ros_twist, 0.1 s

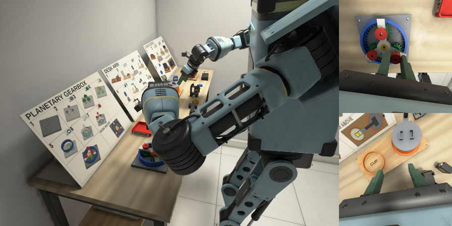R 407 -395 123, 46 -16 -87, -34 -94 -1, 60. L 375 134 75, -1 0 -100, -25 -97 0, 24. Base. Camera 160 769 576, 23 -84 -49, -96 -27 0

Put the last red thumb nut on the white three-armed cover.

right_twist: {linear: {x: 0.000, y: 0.000, z: 0.000}, angular: {x: 0.00, y: 0.00, z: 0.00}}
right_gripper: {position: 0.060}
left_twist: {linear: {x: 0.013, y: -0.005, z: -0.010}, angular: {x: 0.00, y: 0.00, z: 0.00}}
left_gripper: {position: 0.012}
cmd_vel: {linear: {x: 0.000, y: 0.000}, angular: {z: 0.00}}
